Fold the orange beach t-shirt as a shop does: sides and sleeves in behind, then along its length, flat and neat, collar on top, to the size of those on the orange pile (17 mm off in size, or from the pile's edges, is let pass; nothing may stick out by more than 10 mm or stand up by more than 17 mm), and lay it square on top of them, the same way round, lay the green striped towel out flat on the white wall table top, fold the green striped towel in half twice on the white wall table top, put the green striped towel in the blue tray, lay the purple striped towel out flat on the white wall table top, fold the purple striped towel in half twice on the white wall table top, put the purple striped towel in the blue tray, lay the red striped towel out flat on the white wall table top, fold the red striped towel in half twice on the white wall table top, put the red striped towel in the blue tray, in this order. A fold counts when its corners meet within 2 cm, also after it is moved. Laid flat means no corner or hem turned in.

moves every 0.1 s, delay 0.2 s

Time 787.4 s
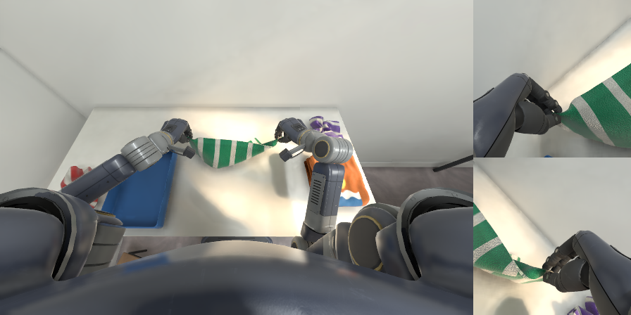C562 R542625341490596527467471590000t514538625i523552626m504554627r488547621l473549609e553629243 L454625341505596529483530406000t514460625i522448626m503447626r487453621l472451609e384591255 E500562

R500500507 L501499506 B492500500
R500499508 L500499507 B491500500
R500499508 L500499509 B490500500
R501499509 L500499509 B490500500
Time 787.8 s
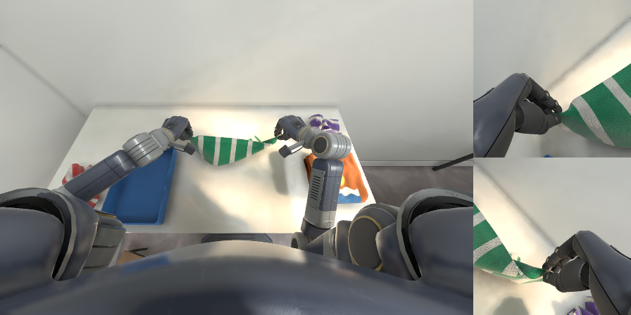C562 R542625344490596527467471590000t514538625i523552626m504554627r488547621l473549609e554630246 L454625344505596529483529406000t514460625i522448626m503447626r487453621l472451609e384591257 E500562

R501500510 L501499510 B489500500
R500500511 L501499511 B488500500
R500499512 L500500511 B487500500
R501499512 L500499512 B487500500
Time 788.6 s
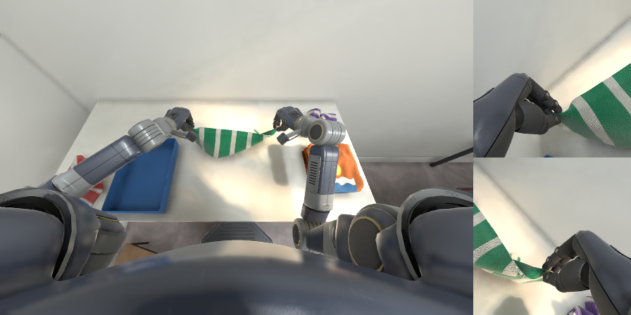C562 R542625354490596527467471590000t514538625i523552626m504554627r488547621l473549609e557629256 L454625355505596529483529406000t514460625i522448626m503447626r487453621l472451609e385590266 E500562

R500499515 L501499514 B484500500
R500499514 L501499514 B484500500
R501499515 L500500516 B484500500
R501499516 L500499516 B483500500
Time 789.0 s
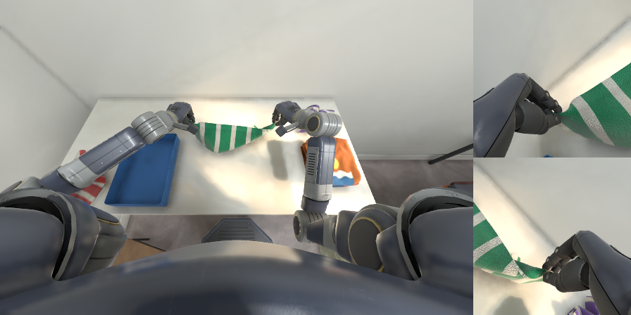C562 R542625361490596527467471590000t514538625i523552626m504554627r488547621l473549609e558628262 L454625362505596529483529406000t514460625i522448626m503447626r487453621l472451609e386589271 E500562

R500499516 L500499515e503494514 B483500500
R500499515 L500499515e503493514 B483500500
R500499515 L500499516 B483500499
R500499516 L500499516 B483500499
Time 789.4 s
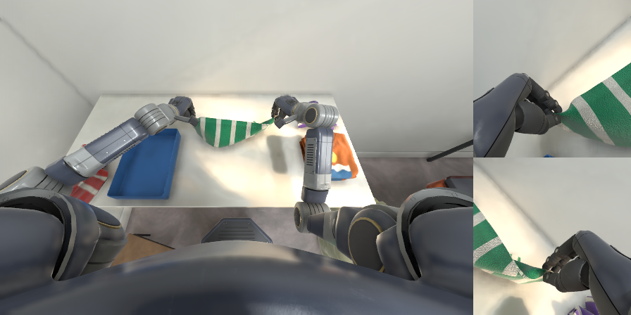C562 R542625369490596527467471590000t514538625i523552626m504554627r488547621l473549609e559627269 L454625369505596529483529406000t514460625i522448626m503447626r487453621l472451609e387587277 E500562

R501500516 L500499515 B483500500
R501499516 L500499515 B483500500
R500499515 L500499515 B483500500
R500499515 L500499515 B484500500
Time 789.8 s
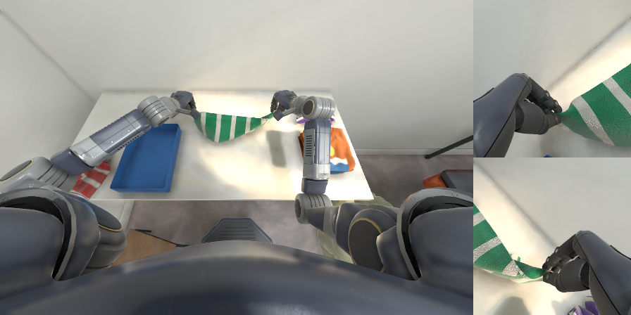C562 R542625376490596527467471590000t514538625i523552626m504554627r488547621l473549609e560625274 L454625376505596529483529406000t514460625i522448626m503447626r487453621l472451609e389585282 E500562

R500499515 L500499515 B484500500
R501499515 L500499515500499500500 B484500500
R501500514 L501499514e505492513 B484500500
R501499513 L500499513e505493512 B485500500
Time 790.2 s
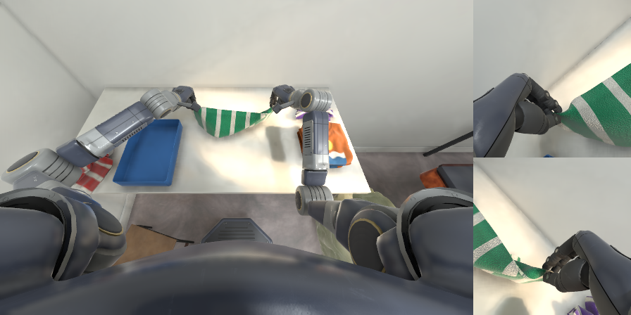C562 R542625383490596527467471590000t514538625i523552626m504554627r488547621l473549609e560622280 L454625383505596529483529406000t514460625i522448626m503447626r487453621l472451609e391584287 E500562

R500499512 L500499513 B486500499
R500499512 L500499512 B487500500
R500499512 L500499512 B487500500
R500499512 L500499511 B488500500
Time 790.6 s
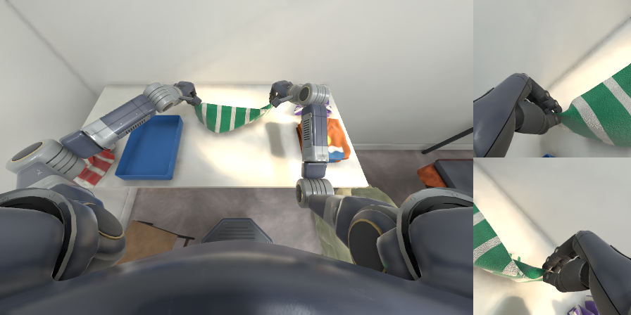C562 R542625390490596527467471590000t514538625i523552626m504554627r488547621l473549609e561620285 L454625390505596529484529406000t514460625i522448626m503447626r487453621l472451609e393581291 E500562

R500499510 L500499510 B488500500
R500500509 L500499509 B489500500
R500499509 L501499508 B490500500
R501499508 L501499508 B491500500
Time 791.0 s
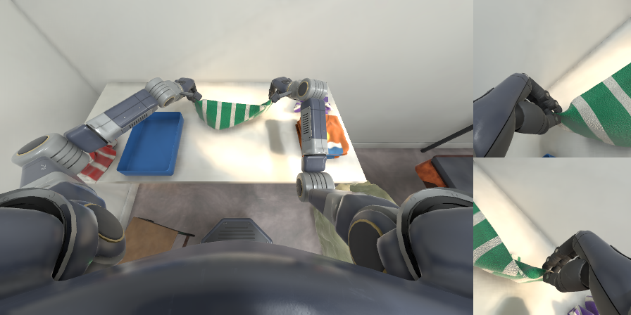C562 R542625395490596527467471590000t514538625i523552626m504554627r488547621l473549609e561617289 L453625395505596529484529406000t514460625i522448626m503447626r487453621l472451609e396580294 E500562

R501499507 L500499508 B492500500
R501499506 L500499506 B492500499
R500499505 L500499505 B493500500
R500499504 L501499504 B494500500
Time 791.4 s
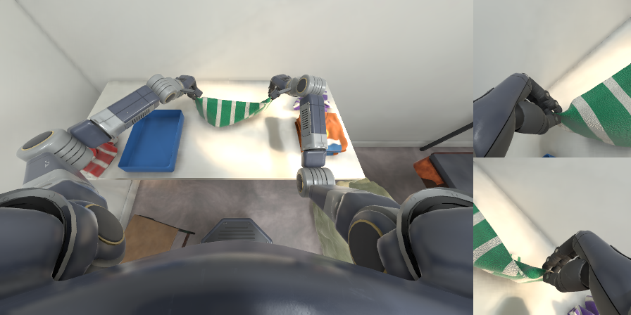C562 R542624399490596527467471590000t514538625i523552626m504554627r488547621l473549609e561615292 L453625399505596529484529406000t514460625i522448626m503447626r487453621l472451609e398579297 E500562

R500499503 L500499503 B496500500
R501500503 L500499502e502495504 B497500500
L500499502 B498500500
R500499500
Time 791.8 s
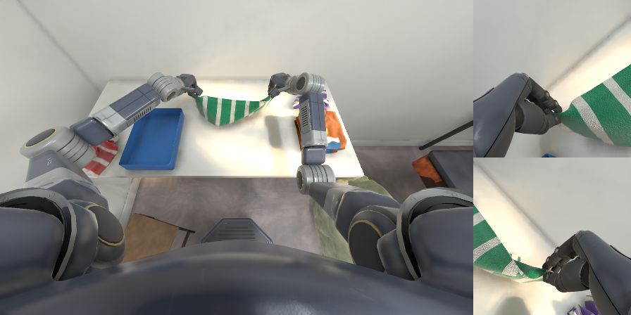C562 R541625401490596528467471590000t514538625i523552626m504554627r488547621l473549609e561614293 L453625401505596529484529406000t514460625i522448626m503447626r487453621l472451609e399579298 E500562

R500499499 B499500500
hold
hold
hold
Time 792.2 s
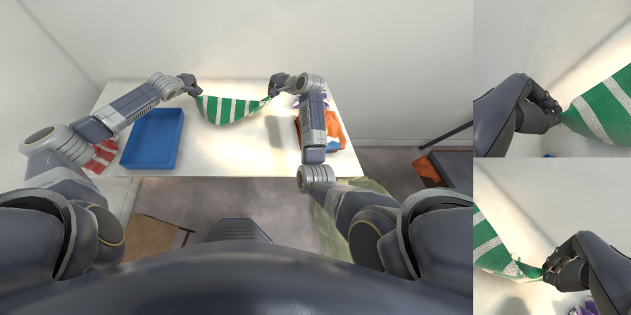C562 R541625401490596527467471590000t514538625i523552626m504554627r488547621l473549609e561614293 L453625401505596529484529406000t514460625i522448626m503447626r487453621l472451609e399578298 E500562

hold
hold
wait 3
R502494499501501500500 L501494499501500500500
R504489499502502501500 L501489499502500500500
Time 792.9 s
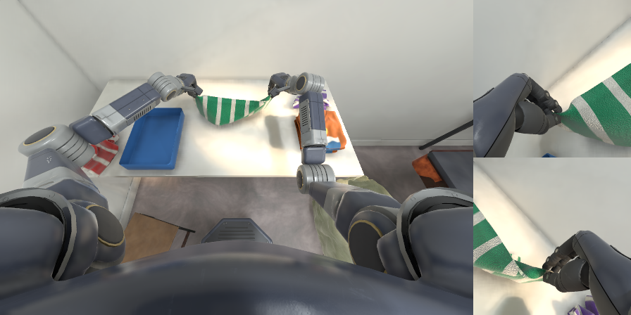C562 R541625401490596528467471590000t514538625i523552626m504554627r488547621l473549609e561614293 L453625401505596529484529406000t514460625i522448626m503447626r487453621l472451609e399578298 E500562

R505483499503503501500 L500483499504500499500
R506479499504504501500 L500478499505499499500
R507474499505505502500 L500475499505499499500
R508472500505505502500 L501472499505500499500e497493500
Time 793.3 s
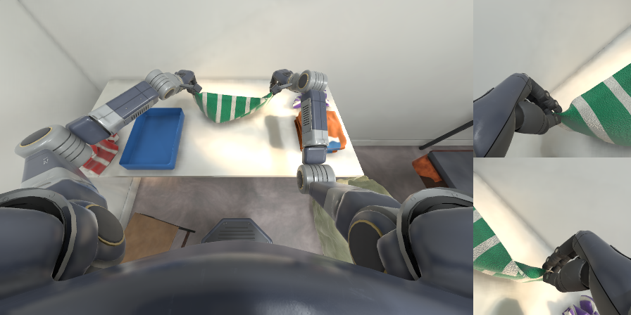C562 R543619402490595531471467590000t514538625i523552626m504554627r488547621l473549609e561614293 L453619401506594533484533407000t514460625i522448626m503447626r487453621l472451609e398577297 E500562

R507472500506504501500 L501471500505500499500e496491500
R507472500506504501500 L500471500506499499500e497492500
R506471499505504501500 L500472499506499499500
R505470499505504501500 L500471499505499500500
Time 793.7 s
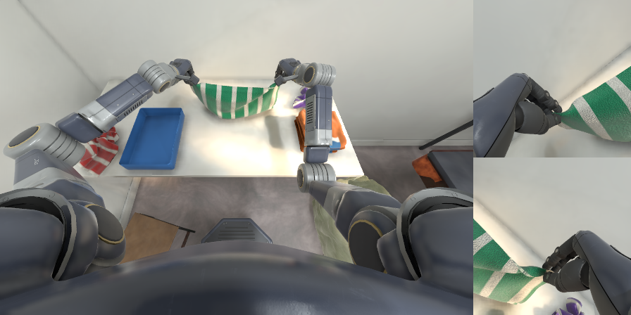C562 R546608402490591539478459589000t514538625i523552626m504555627r488547621l473549609e561613294 L454607402507591540486541410000t514460625i522448626m503447627r487453621l472451609e396575297 E500562

R505472499505504501500 L501471499505499500500
R505472500505504501500 L501471500505499499500
R504473500505503501500 L501474500505500499500e498491501
R503476499504503501500 L500476499504500500500
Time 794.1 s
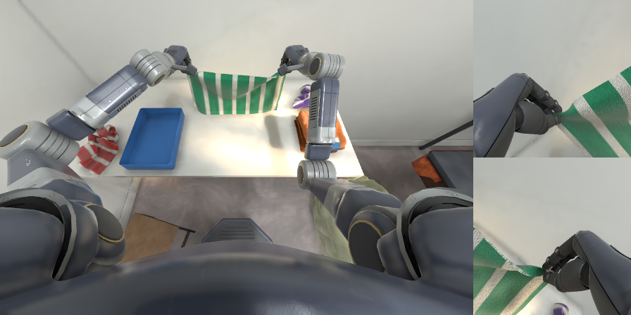C562 R548595403492588547484453586000t514538625i523552626m504555627r488547621l473549609e561611296 L454595402507588547487548413000t514460625i522448626m503447627r487453621l472451609e395573296 E500562

R502481499503502501500 L500481499503499500500
R501486499502501500500 L500486499502499499500
R501493499501501500500 L501493499
L500498499501500500500
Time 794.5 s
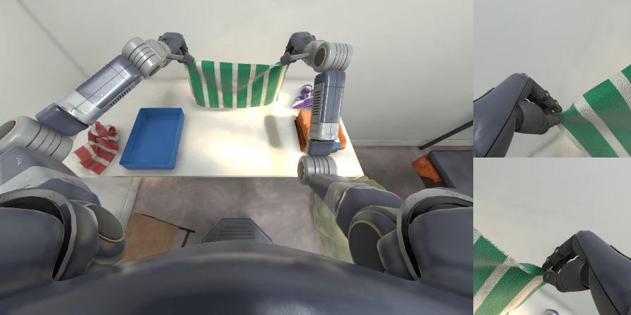C562 R549586403492585552488448584000t514539625i523552626m504555627r488547621l473549609e561609298 L454586403507585552488552416000t514460625i522448626m503447627r487453621l472451609e394569296 E500562

hold
hold
hold
hold
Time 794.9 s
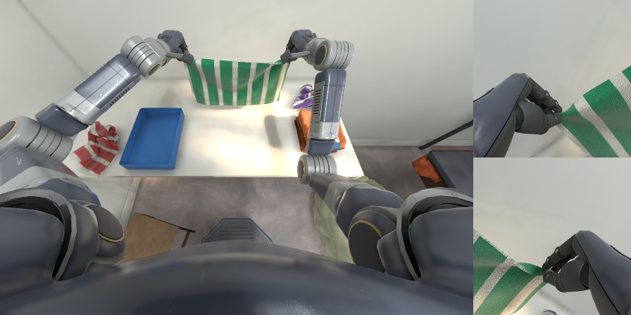C562 R550585403493585552488447584000t514539625i523552626m504555627r488547621l473549609e561609299 L453585403507585553489553416000t514460625i522448626m503447627r487453621l472451609e394569296 E500562

L501499498
R500500498
hold
hold
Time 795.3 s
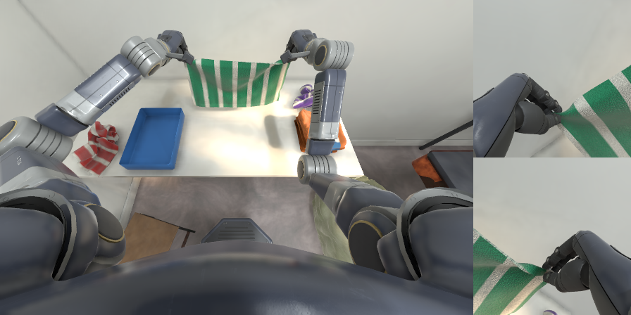C562 R550585403493585552488447584000t514539625i523552626m504555627r488547621l473549609e561609299 L454585403507585553489553416000t514460625i522448626m503447627r487453621l472451609e394569296 E500562

hold
hold
hold
hold
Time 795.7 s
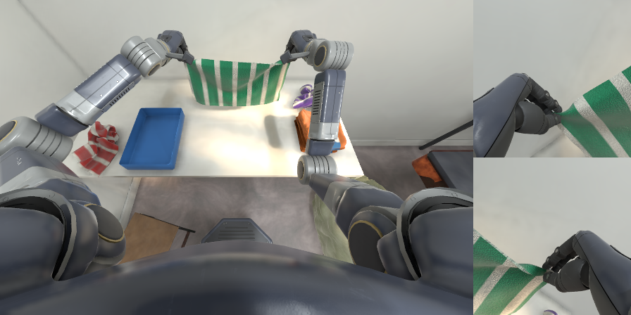C562 R549585403493585552488447584000t514539625i523552626m504555627r488547621l473549609e561609299 L454585403507585553489553416000t514460625i522448626m503447627r487453621l472451609e394569296 E500562

hold
hold
hold
hold
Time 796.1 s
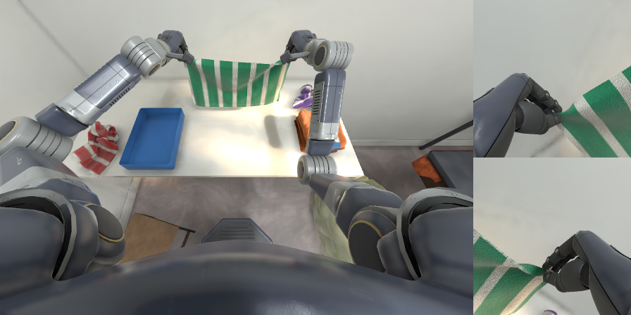C562 R549585403493585552488447584000t514539625i523552626m504555627r488547621l473549609e561609299 L454585403507585553489553416000t514460625i522448626m503447627r487453621l472451609e394569296 E500562

hold
hold
hold
hold
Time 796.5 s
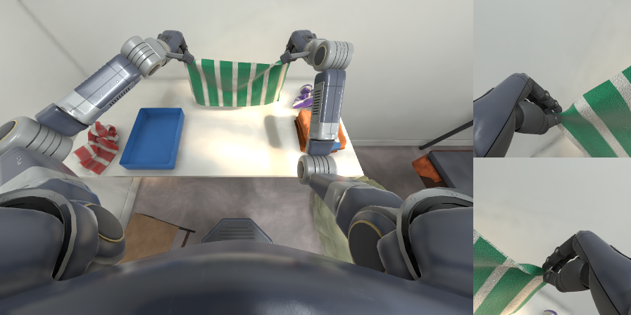C562 R549585403493585552488447584000t514539625i523552626m504555627r488547621l473549609e561609299 L454585403507585553489553416000t514460625i522448626m503447627r487453621l472451609e394569296 E500562

hold
hold
hold
hold
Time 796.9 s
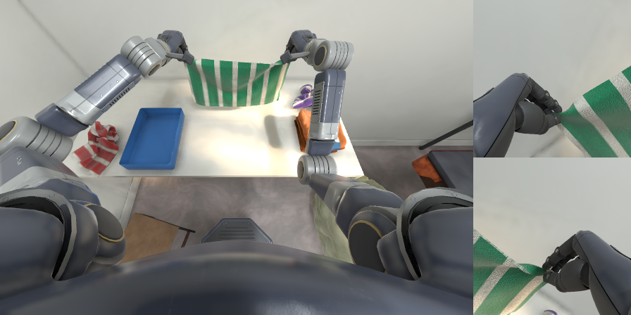C562 R549585403493585552488447584000t514539625i523552626m504555627r488547621l473549609e561609299 L454585403507585553489553416000t514460625i522448626m503447627r487453621l472451609e394569296 E500562

hold
hold
R501504499 L500505499
R501510500 L500511500
R501517501500501500500 L500516501500499500500
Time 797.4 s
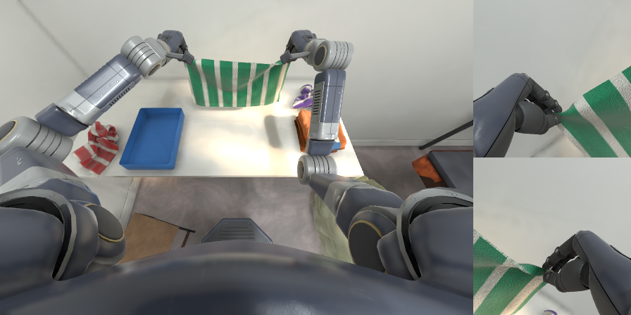C562 R549585403493585552488447584000t514539625i523552626m504555627r488547621l473549609e561609299 L454585403507585553489553416000t514460625i522448626m503447627r487453621l472451609e394569296 E500562

R501521500 L500520500
R500523497501501500500 L500523497500499500500e503515497
R500523492 L500523493500498500500e502516495
R500522485500502500500 L501522485
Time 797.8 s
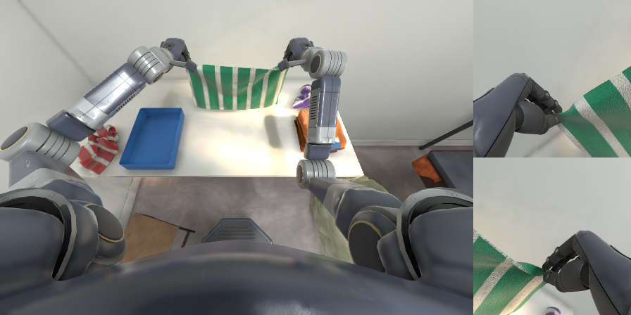C562 R550592404493585552489447584000t514539625i523552626m504555627r488547621l473549609e561612296 L453592403507585553489553416000t514460625i522448626m503447627r487453621l472451609e395574295 E500562

R501522479 L501522479500499500500
R500520477 L501520477500499500500
R501520478500501500500 L500519477
R501520479 L500520478499499500500
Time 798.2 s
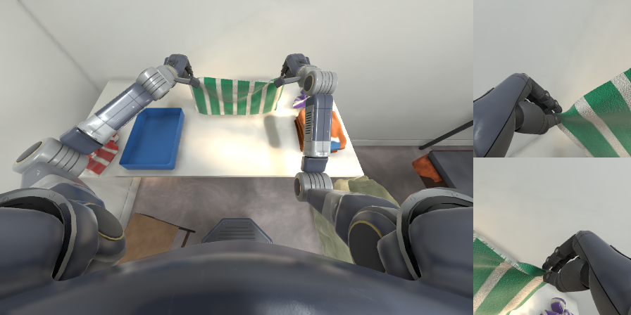C562 R550602398494585553491447584000t514539625i523552626m504555627r488547621l473549609e559618287 L453602398506585553491553416000t514460625i522448626m503447627r487453621l472451609e395583291 E500562

R500519478 L500520478e499516484
R500518478499501500500 L501519478e499514483
R501519478 L500518478499499501500
R501519478 L500518478
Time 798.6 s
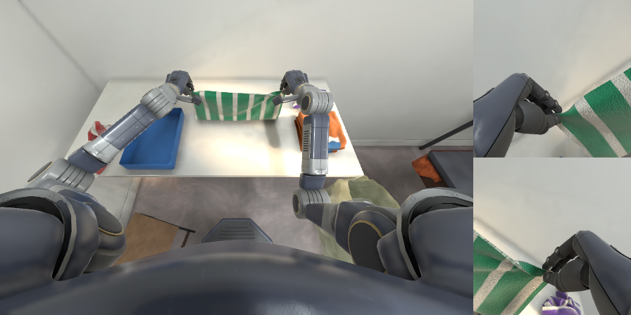C562 R550611389495585553491447584000t514539625i523552626m504555627r488547621l473549609e558624276 L453611389505585552492553415000t514460625i522448626m503447627r487453621l472451609e394592283 E500562

R501519477499500500500 L501519478
R500519478498501500500 L501519478499500500500
R500519479 L500519478498499500500
R501519478499500500500 L500519478e503512479
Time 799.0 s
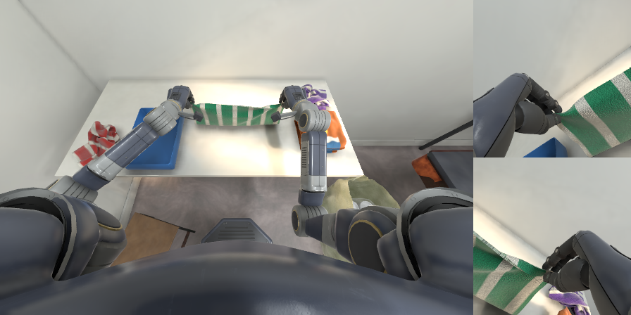C562 R550620380496586552492448585000t513539625i523552626m504555627r488547621l473549609e557628264 L453620380504586552493552415000t514460625i522448626m503447627r487453621l472451609e395600274 E500562

R501519478499500500500 L500519478e503511478
R501519478499501500500 L501519478499500500500
R500519478498501500500 L500519478498499500500
R501519479 L500519478
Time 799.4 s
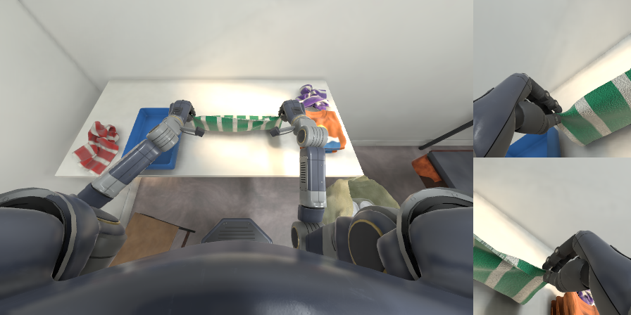C562 R550628371496586550493450586000t513539625i523552626m504555627r488547621l473549609e555629252 L453628370504586550493551414000t514460625i522448626m503447627r487453621l472451609e396606263 E500562

R501520479499500500500 L500519478498500500500
R500519478499501500500 L501519478
R500519478498501500500 L501519479499499500500
R500519478 L500519478499499500500
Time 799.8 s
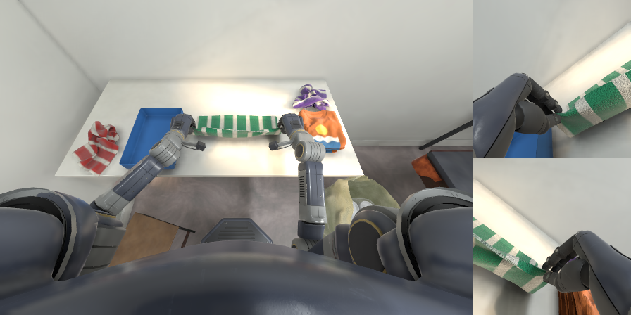C562 R550637361497587548493452587000t513539625i523552626m504555627r488547621l473549609e553629240 L453637361504587548494548413000t514460625i522448626m503447627r487453621l472451609e399610253 E500562

R501519478499501500500 L500519478498499501500e500500481
R501518477499501500500 L500518478e493493488
R500518477498501500500 L500517477498499500500e488489492
R500517477 L500517476498499500500e486487495
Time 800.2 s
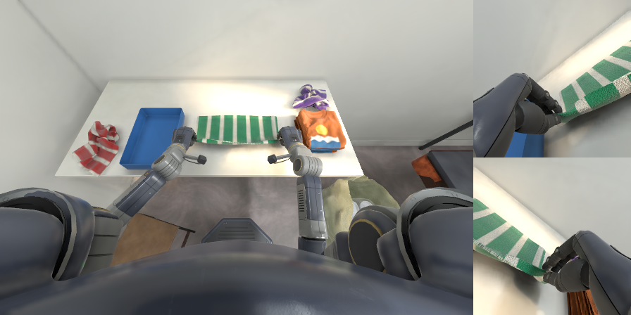C562 R550646352497588547495453588000t513539625i523552626m504555627r488547621l473549609e551627229 L453646352503588547495547412000t514460625i522448626m503447627r487453621l472451609e401613243 E500562

R501515477498501500500 L500516476498499500500e485486498
R501513477498501500500 L500513477498499500500e487487500
R501512479498501500500 L500511480497499500500e489489501
R500509484 L500509484e492491501
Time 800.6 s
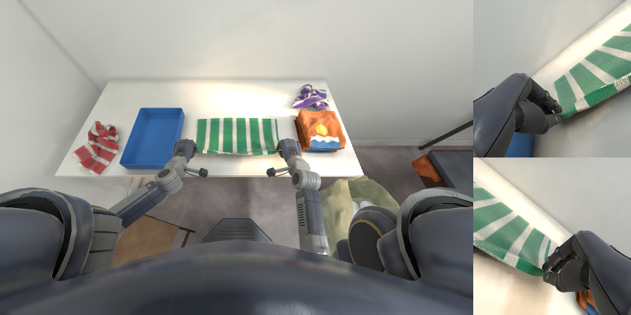C562 R550653342498590544496456589000t513539625i523552626m504554627r488547621l473549609e550624219 L453653342502589545496545411000t514460625i522448626m503447627r487453621l472451609e396607240 E500562

R500506488499500500500 L500506488e494493501
R501503493 L500503493
L501501497499500500500
hold
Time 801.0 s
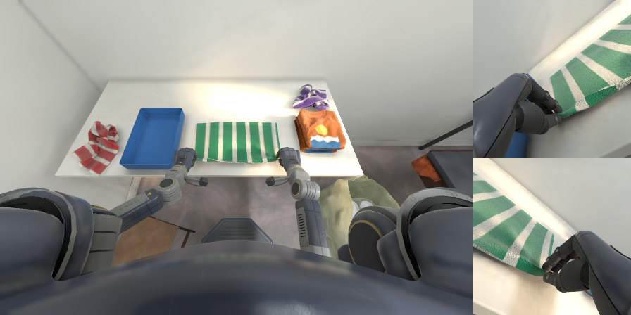C562 R550657335499590543496457590000t513539625i523552626m504554627r488547621l473549609e550620213 L453657335502590543497543410000t514460625i522448626m503447627r487453621l472451609e393603240 E500562

L500499500
hold
R500500499
hold
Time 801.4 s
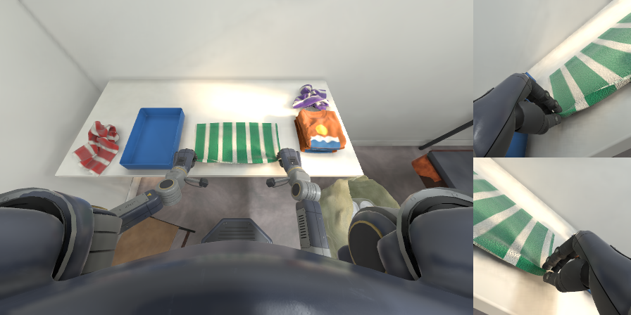C562 R551657335499591542496458590000t513539625i523552626m504554627r488547621l473549609e550620212 L453658334502591542497542409000t514460625i522448626m503447627r487453621l472451609e392603240 E500562

R500501499
L500500500
hold
hold
L501499499
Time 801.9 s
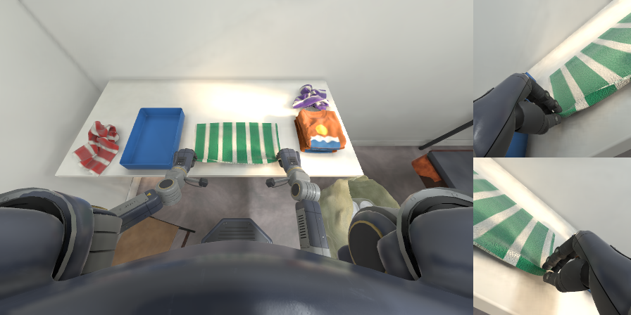C562 R550658335499591542496458590000t513539625i523552626m504554627r488547621l473549609e550620212 L453658335502591542497542409000t514460625i522448626m503447627r487453621l472451609e392603240 E500562

Rt503519493i498491496m500494496r500502501l499502500 Lt502483493i498510496m501505497r500498501l500498500
R500499498t502505497i498503499m500503498r499511502l497509501 L501499498t502497497i498498499m501495498r499488502l498491501e497497504
R500498497t502488499i499515501m500514499r499521501l498519501 L500499496t501513499i499485500m500486499r498476502l499480501e495495506
R501498496t502482500i499516500m500512499r500521500l500520500 L500500496t501518500i499481500m500488499r499476501l500479500e494494506
R501498496t501482500i500516499m500514500r501514499 L500500496t501518501i500482499m500486500r501487499e495494506
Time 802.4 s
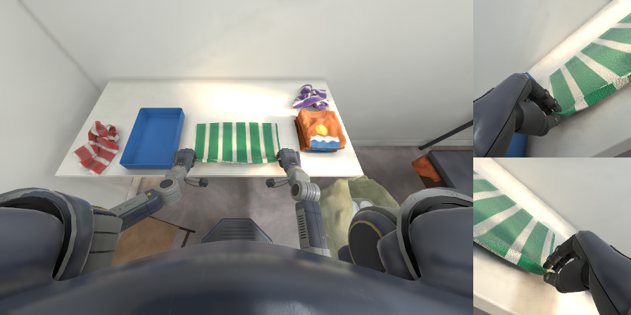C562 R550658334499591542496458590003t513539624i521556626m504557626r487554623l471555610e550620212 L453658334502591542497542409001t514461624i522446626m504444625r486445623l471445610e392603241 E500562

R500498496t500491500i500508499m500507500l501507499 L501499496t500509500i500492499m500492500r502496498l501493499e495494506
R500499496i500503500l501504499 L501499496t500503500l501497499e495495506
R501499496 L500499495e495494506
R501498496t500501500 L500499495i500501500e496495505
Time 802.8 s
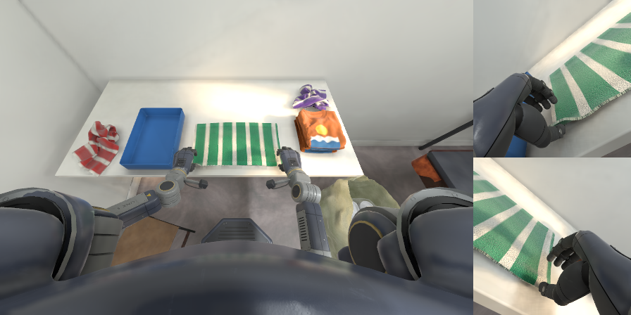C562 R550657333499591542496458591037t515521624i521573625m504572625r488572622l472573610e550619211 L453658333502591542497542409036t515479624i521427625m504428625r487428622l472426609e389600244 E500562

R500498495t500501500 L501499496e498498502
R500499495 L501500496e500499499
R501498497
R501499498 L500500497
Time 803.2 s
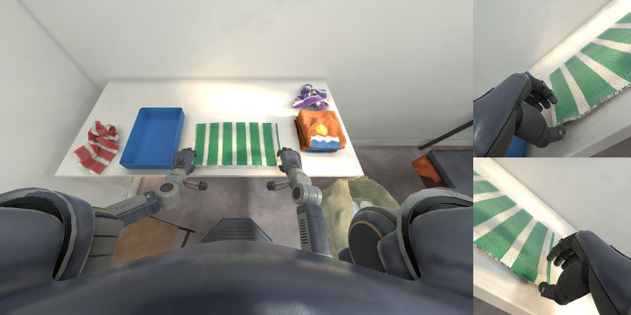C562 R550656331499591542496458591036t515521624i521573626m504572625r488572622l472575609e550618209 L453657331502591542497542409036t515479624i521428625m504427625r488427621l472425609e388598245 E500562

hold
hold
hold
R500492500499500500500 L501492501
R500485502498500500500 L501485503498500500500
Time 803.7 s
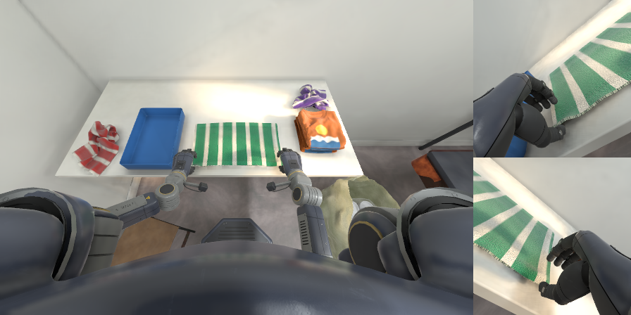C562 R550657331499591542496458591036t515521624i521573626m504572625r488572622l472575609e550618208 L453658330502591542497542409036t515479624i521428625m504427625r488427621l472425609e388598245 E500562

R500481506496500500500 L500480505496500500500
R499480510495500500500 L500479510495500501500
R499483518493500500500 L500482518493500501500
R500488526492501500500 L500485525492500500500
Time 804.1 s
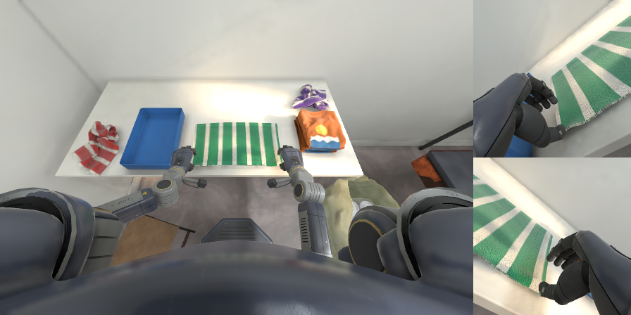C562 R550651332499592539496461592036t515521624i521572626m504572625r488572622l472575609e548620211 L453652332502592539497539408036t515479624i521428625m504427625r488427621l472425609e386596248 E500562

R500491533492501500500 L500488533492499500500
R500492538492501500500 L500491539492499501500e502485547
R500493541492500500500 L501493540492499500500e504481548
R499495540492500500500 L501494540493499500500e507480544
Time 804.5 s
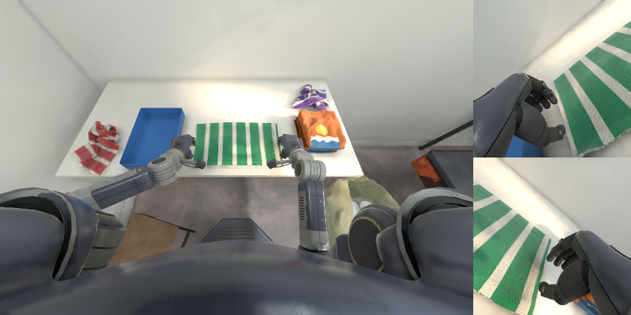C562 R550646342499596529497471596036t515521624i521572626m504572625r488572622l472575609e550627229 L453646342501596528497528404036t515479624i521428625m504427625r488427621l472425609e385591262 E500562

R499497538493501500500 L501496537493499500500e510481539
R500499536493501499500 L500498535493499500500
R500502535493501499500 L500501533493499500500
R499504534493500500500 L500504533493499500500
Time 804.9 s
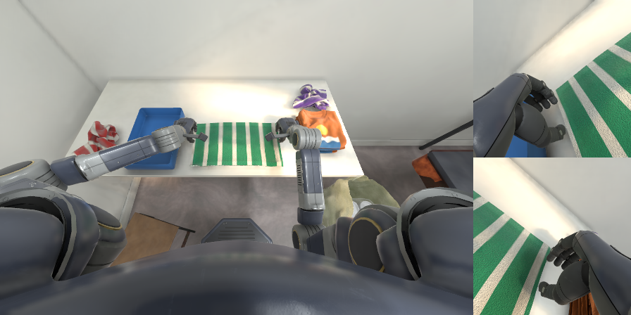C562 R549644360499599517498483599036t515521624i521572626m504572625r488572622l472575609e556629254 L453644359500599517498517401036t515479624i521428625m504427625r488427621l472425609e387582281 E500562

R500506534493500500500 L500506533493499500500e519489530
R500508534494501500500 L500508532493500500500e520489528
R500509532495501500500 L500509530494500500500e520492524
R500509528495501500500 L500509526495499500500
